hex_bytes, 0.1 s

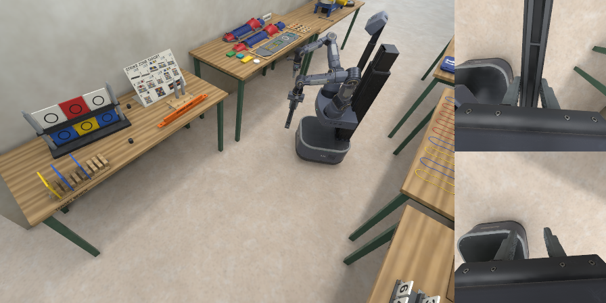R 664 1173 1978, 0 100 0, 22 0 98, 46. L 514 1074 1355, 0 100 0, -94 0 35, 32. Base. Camera 1825, 1 76 65, 100 -2 0

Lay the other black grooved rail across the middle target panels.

80180078D80080080095D7F7804795800800800CC4800800800
